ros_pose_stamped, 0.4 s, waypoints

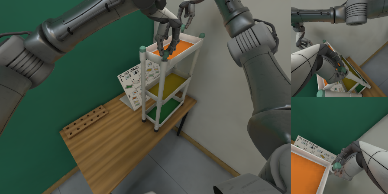R 811 -423 566, 0 0 -100, 91 42 0, 18, tips 16 33 134, 26 68 135, 7 68 135, -11 46 60. L 537 -210 568, 0 0 -100, -34 94 0, 18, tips 16 -32 134, 26 -65 135, 7 -68 135, -11 -47 60. Base. Head -15 45. Camera 136 -24 770, 68 -18 -71, -26 -97 0
right_pose: {position: {x: 0.8112, y: -0.4229, z: 0.5663}, orientation: {x: -0.540, y: -0.842, z: 0.000, w: 0.001}}
right_gripper: {position: 0.0184}
right_thumb: {thumb_x: 0.0157, thumb_y: 0.0331, thumb_z: 0.1337}
right_index: {index_x: 0.0260, index_y: 0.0676, index_z: 0.1351}
right_middle: {middle_x: 0.0067, middle_y: 0.0677, middle_z: 0.1346}
right_ring: {ring_x: -0.0108, ring_y: 0.0464, ring_z: 0.0600}
left_pose: {position: {x: 0.5371, y: -0.2096, z: 0.5677}, orientation: {x: -0.175, y: 0.985, z: -0.001, w: 0.000}}
left_gripper: {position: 0.0178}
left_thumb: {thumb_x: 0.0156, thumb_y: -0.0324, thumb_z: 0.1338}
left_index: {index_x: 0.0257, index_y: -0.0653, index_z: 0.1354}
left_middle: {middle_x: 0.0069, middle_y: -0.0676, middle_z: 0.1348}
left_ring: {ring_x: -0.0107, ring_y: -0.0469, ring_z: 0.0603}
base: {forward: 0.0000, left: 0.0000, turn_left: 0.000}
head: {pan: -0.263, tilt: 0.786}

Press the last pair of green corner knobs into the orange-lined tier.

right_pose: {position: {x: 0.8110, y: -0.4227, z: 0.5576}, orientation: {x: -0.540, y: -0.842, z: 0.000, w: 0.001}}
right_gripper: {position: 0.0033}
right_thumb: {thumb_x: 0.0087, thumb_y: 0.0591, thumb_z: 0.1237}
right_index: {index_x: 0.0238, index_y: 0.0539, index_z: 0.1302}
right_middle: {middle_x: 0.0060, middle_y: 0.0563, middle_z: 0.1298}
right_ring: {ring_x: -0.0108, ring_y: 0.0461, ring_z: 0.0598}
left_pose: {position: {x: 0.5367, y: -0.2092, z: 0.5585}, orientation: {x: -0.175, y: 0.984, z: -0.001, w: 0.000}}
left_gripper: {position: 0.0029}
left_thumb: {thumb_x: 0.0126, thumb_y: -0.0586, thumb_z: 0.1237}
left_index: {index_x: 0.0237, index_y: -0.0504, index_z: 0.1298}
left_middle: {middle_x: 0.0062, middle_y: -0.0540, middle_z: 0.1286}
left_ring: {ring_x: -0.0106, ring_y: -0.0470, ring_z: 0.0603}
base: {forward: 0.0000, left: -0.0001, turn_left: 0.000}
